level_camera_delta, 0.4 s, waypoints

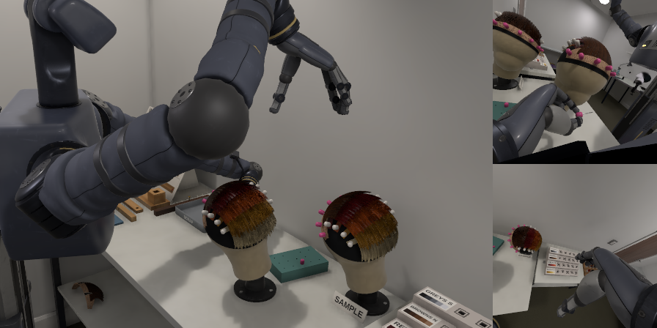R 115 231 897, 0 100 0, 98 0 21, 96, tips 15 -12 123, 21 106 124, 4 106 125, -13 107 122, -28 104 102. L -34 687 1359, -63 48 -61, -58 22 78, 0, tips 15 -35 124, 16 -57 125, 6 -45 63, -10 -43 55, -22 -42 51. Base. Camera 849, 1 36 93, 100 -3 0

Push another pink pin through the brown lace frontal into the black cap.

R500500500 L456487490488487550499t501486495i502513495m500500500r500500500l500500500 B500500500
